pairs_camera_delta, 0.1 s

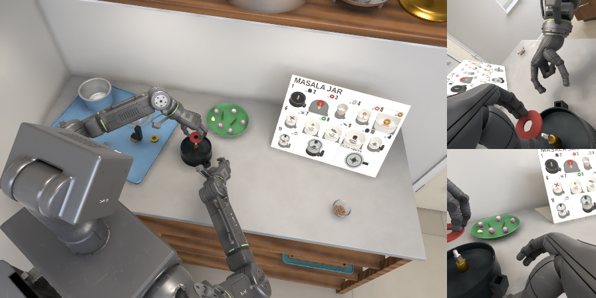R -39 62 1185, -46 -9 89, 80 -48 36, 50, tips 12 8 105, 20 71 105, 5 71 105, -9 34 55, -18 33 50. L -105 -50 1176, 9 51 86, -96 -17 21, 35, tips 14 -16 104, 19 -61 105, 6 -67 106, -8 -35 48, -18 -35 43. Base. Camera 1082, 5 -55 -83

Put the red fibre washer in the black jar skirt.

R: position x=+0 y=+0 z=+0 grip=+1 thumb thumb_x=+0 thumb_y=+0 thumb_z=+0 index index_x=+0 index_y=+0 index_z=+0 middle middle_x=+0 middle_y=+0 middle_z=+0 ring ring_x=+0 ring_y=+0 ring_z=+0 little little_x=+1 little_y=+0 little_z=+0 | L: position x=-3 y=+12 z=+23 rotation rx=-5.1 ry=+1.2 rz=-1.1 grip=-15 thumb thumb_x=+0 thumb_y=-10 thumb_z=-1 index index_x=+0 index_y=+0 index_z=+0 middle middle_x=+0 middle_y=+10 middle_z=-3 ring ring_x=+0 ring_y=+1 ring_z=+0 little little_x=+0 little_y=+0 little_z=+0 | base forward=+0 left=+0 turn_left=+0.0
